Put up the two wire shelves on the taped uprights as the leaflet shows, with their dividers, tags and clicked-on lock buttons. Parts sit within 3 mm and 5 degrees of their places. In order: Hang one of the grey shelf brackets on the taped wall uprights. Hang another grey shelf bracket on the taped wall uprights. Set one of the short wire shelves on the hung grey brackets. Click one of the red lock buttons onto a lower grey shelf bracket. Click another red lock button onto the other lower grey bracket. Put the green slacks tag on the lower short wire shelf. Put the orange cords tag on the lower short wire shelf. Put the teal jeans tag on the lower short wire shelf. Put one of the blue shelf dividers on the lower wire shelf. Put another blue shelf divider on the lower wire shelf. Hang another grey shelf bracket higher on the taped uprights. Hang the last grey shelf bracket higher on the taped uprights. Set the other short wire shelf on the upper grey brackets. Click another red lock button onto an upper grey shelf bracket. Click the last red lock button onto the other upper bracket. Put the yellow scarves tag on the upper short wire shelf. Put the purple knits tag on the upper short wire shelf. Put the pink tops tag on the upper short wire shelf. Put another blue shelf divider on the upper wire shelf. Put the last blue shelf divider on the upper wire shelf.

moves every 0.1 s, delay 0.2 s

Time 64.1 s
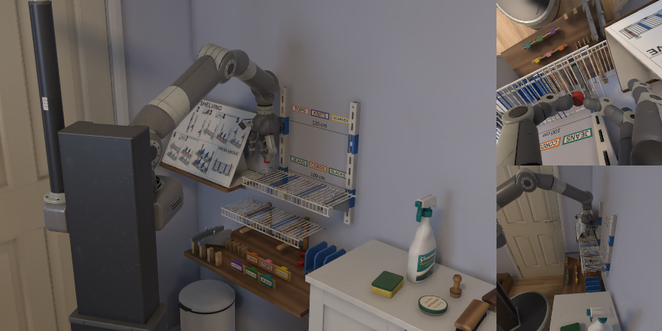C519 R515685797502600500470501595015t500478658i530595677m500517660r470596676e474583712

R500509500
hold
hold
hold
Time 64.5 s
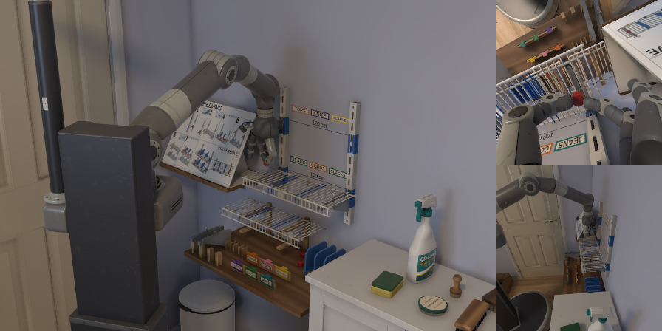C519 R515688798501600500469500595015t500478658i530595677m500517660r470596676e475585713

hold
R501504500
R502509500
R502511501500499500500
R502511501
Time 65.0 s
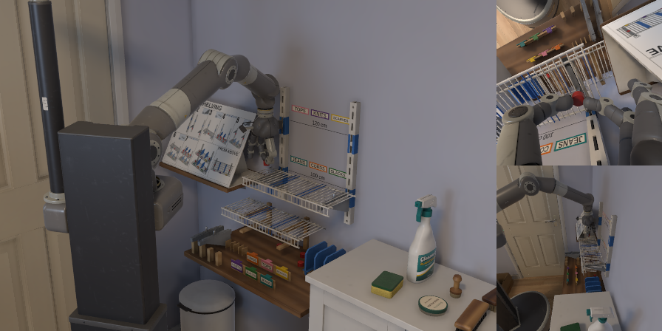C519 R515690798501600501470500595015t500478658i530595677m500517660r470596676e475586714

R501510500
R501508500
R500507500
R500507500
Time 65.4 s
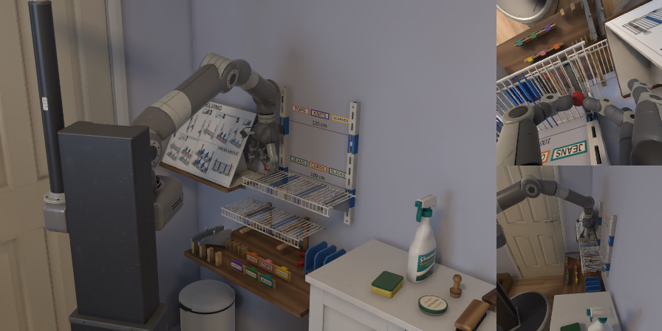C519 R516694798501600501469500595015t500478658i530595677m500517660r470596676e476589715

hold
hold
hold
R500500500t500511494i500502499m500483491r500501499
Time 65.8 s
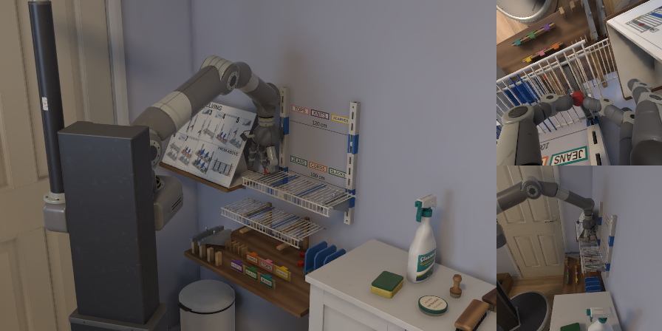C519 R516696799501600501469500595015t500478658i530595677m500517660r470596676e476590715

R500503500t500519488i500505497m500471481r500504498
R500506500t500526483i500504498m500463471r500503498
R500507500t500526482i500501499r500501499
R500509500t500527481i500499501m500462470r500498500
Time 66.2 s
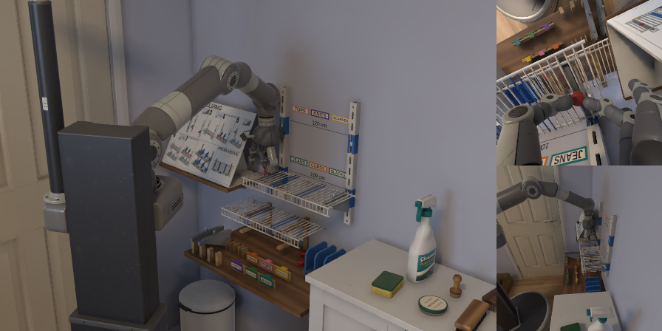C519 R516697798502600501469500595015t500478659i530597675m500516660r470598675e476591715

R500512500i500498501m500461470r500498501
R500514500i500498501r500498501
R501516500499500501500i500498501m500460469
R501519500
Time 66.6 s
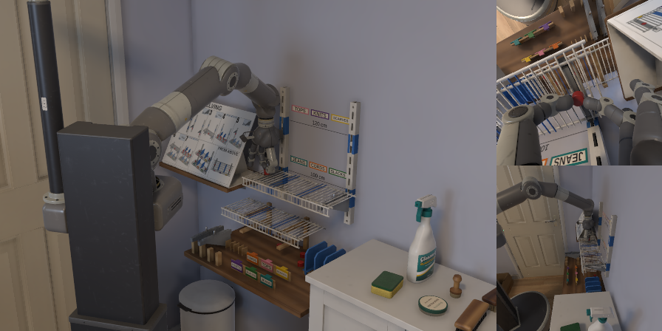C519 R515697798502600501469500595015t500478658i530597675m500517660r470597675e476591715

R501521500
R501523500
hold
hold
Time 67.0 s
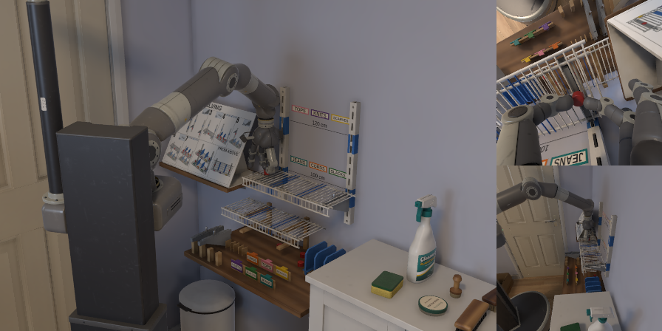C519 R515698798502600501469499595016t500478657i530595676m500517659r470596676e476592716

R501515500
R501508500
R501507500
hold
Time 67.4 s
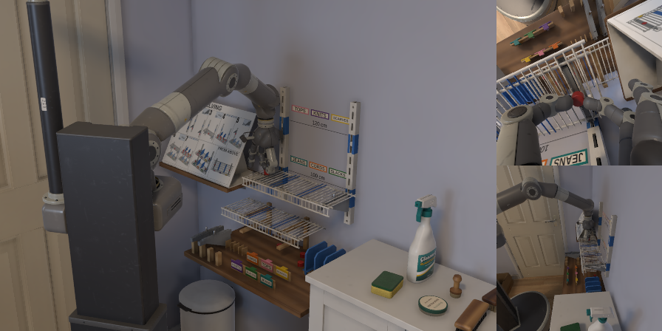C519 R515698799501600500469500595016t500478658i530595676m500516660r470596676e476591715

hold
R501505500t500515492m500477487
R501502500t500500499m500499500
Rt500498500m500501500
Rt500497500m500503500
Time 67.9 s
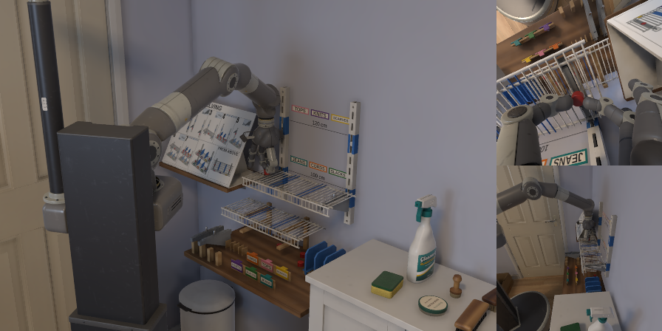C519 R515697799501600500469500595015t500477658i530595676m500516660r470596676e476591715

Rt500496500m500504500
Rt500494500i500508496m500508501r500508496
Rt500497500i500517491m500508501r500516491
Rt500499500i500520488m500505500r500517490
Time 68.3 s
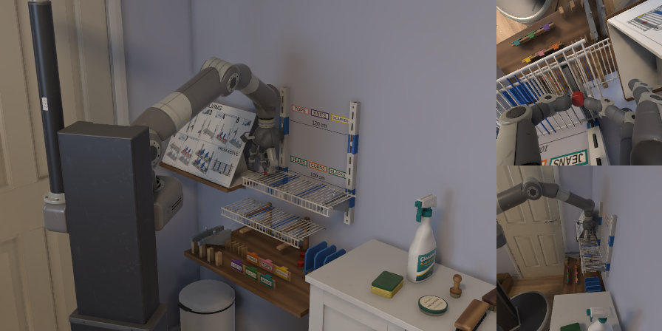C519 R516698799501600500469500595022t500474658i530596676m500519659r470596676e476592715

R500498500t500499500i500516489m500503500r500516490
R499493500t500491501i500512491m500510500r500512491
R499487499t500487508i500509493m500518514r500510492
R500484497501501499500t500478518m500523518
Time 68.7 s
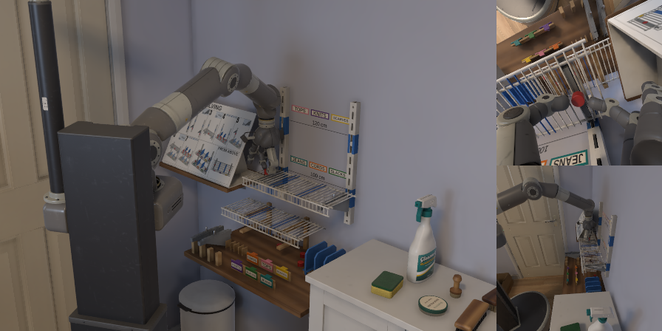C519 R516697799501600500469500595034t500470657i530619662m500528660r470618663e476591715

R502485493502502498500t500473516i500502498m500526514r500504497
R504490485505504497500t500470510m500525505r500502498
R505496478507506496500t500471503i500502498m500526501
R501499475508506495500t500472500i500504497m500526500
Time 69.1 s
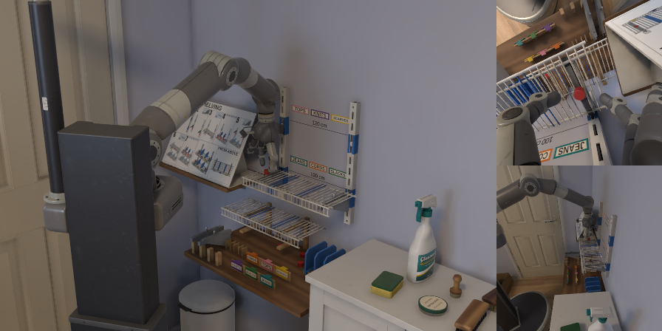C519 R516691795504600504472497596095t500441676i530622659m500559678r470624657e476581711

R497501475509506494500t500479500m500523500
R492502477509506494500i500502498
R490502477510505495500t500493500
R488502478510504495500t500495499m500501500
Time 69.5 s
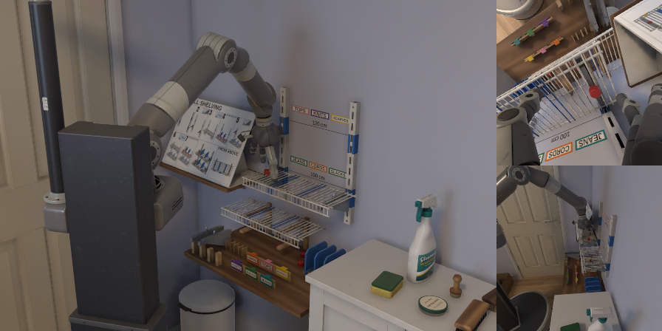C519 R516691786513598515480488597151t500414677i530624657m500588678r470624657e473566701

R488502477510504495500
R487503479510504495500
R489505480511504496500
R491508482511503497500
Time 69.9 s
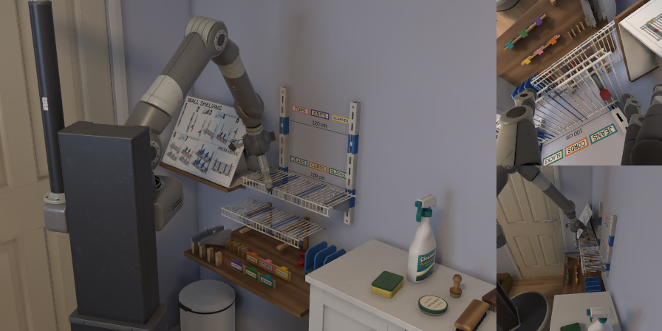C519 R510692776523592530485472595152t500407676i530625657m500591678r470624657e464555695

R492510482511502497500
R493511483511502497500
R493510484512502497500
R494511484512502497500
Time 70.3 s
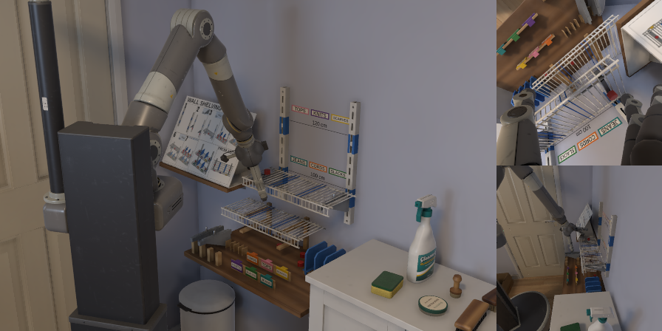C519 R507695769528586543488459590152t500407676i530625657m500591678r470624657e455552698

R495513483512502497500
R496515483512502497500e500516517
R497517484511502497500e507521519
R498520487511502497500e516527519
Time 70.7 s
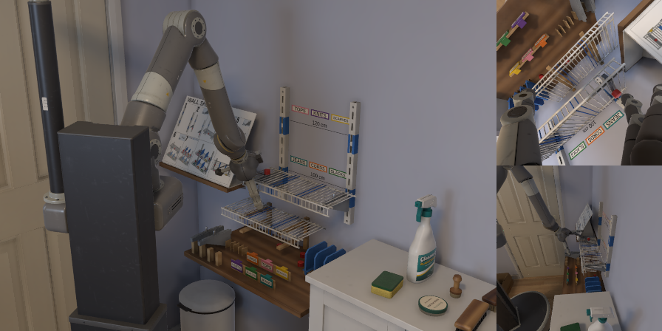C519 R504701761534574558489442580152t500407676i530625657m500591678r470624657e453557704

R501523488512503497500
R504526489512503497500
R505528491512503497500
R507529493512503497500
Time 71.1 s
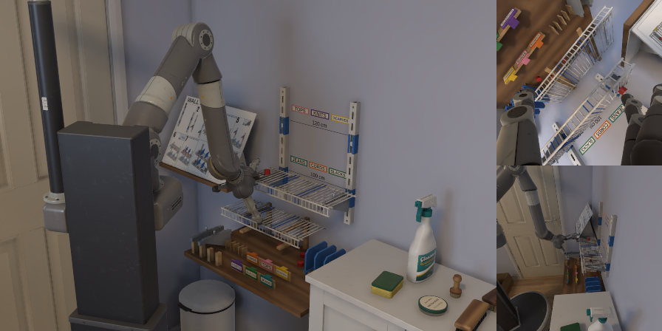C519 R505711755539561568489429570152t500407676i530625657m500591678r470624657e462570712

R508529494512502497500
R509528494513502497500
R509528493513503497500
R509528493512503497500
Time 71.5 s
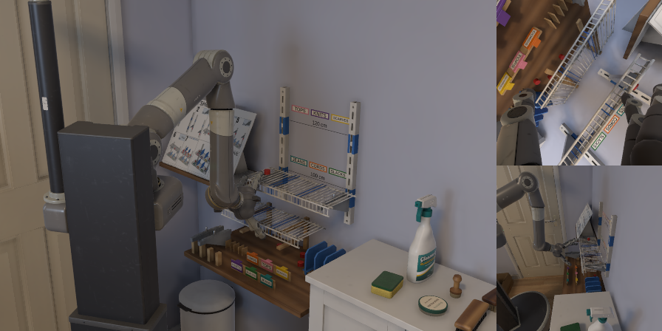C519 R508721753544549575489420559152t500407676i530625657m500591678r470624657e478593715

R510528494512502497500
R512529495512503498500
R514528497512503499500
R518525502510503500500
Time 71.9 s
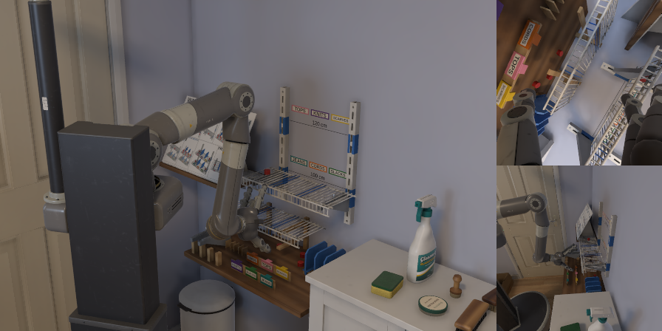C519 R512734750550532581487411543152t500407676i530625657m500591678r470624657e492618709

R522521506508503501500
R523515511505503503500
R524510513503503505500
R528505513503503507500
